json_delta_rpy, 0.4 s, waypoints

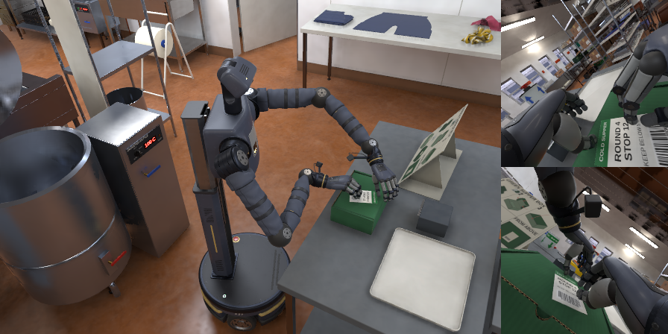R 555 -76 932, 70 -15 -70, 68 -14 72, 4, tips 15 38 124, 21 56 126, 4 57 125, -12 57 122, -28 59 109. L 658 -90 934, 15 -40 -91, -32 85 -42, 50, tips 15 -14 124, 21 -79 125, 4 -79 125, -12 -80 122, -27 -82 109. Base. Camera 356 -1320 2104, -15 76 -63, 99 13 -8

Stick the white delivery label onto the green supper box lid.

{"right": {"position": {"x": -7.0, "y": -32.7, "z": -7.2}, "rotation": {"roll": 0.0, "pitch": -0.1, "yaw": -0.1}, "thumb": {"thumb_x": 0.1, "thumb_y": -0.3, "thumb_z": 0.1}, "middle": {"middle_x": 0.0, "middle_y": 0.1, "middle_z": 0.0}, "ring": {"ring_x": 0.0, "ring_y": -0.3, "ring_z": 0.0}, "little": {"little_x": -0.3, "little_y": 0.7, "little_z": 0.0}}, "left": {"position": {"x": 0.0, "y": 0.2, "z": 0.0}, "grip": 0.53, "thumb": {"thumb_x": -0.3, "thumb_y": 0.1, "thumb_z": -0.1}, "index": {"index_x": 0.0, "index_y": -0.5, "index_z": 0.0}, "middle": {"middle_x": 0.0, "middle_y": -0.1, "middle_z": 0.0}, "ring": {"ring_x": 0.0, "ring_y": 0.2, "ring_z": 0.0}, "little": {"little_x": -0.1, "little_y": 0.0, "little_z": 0.0}}}
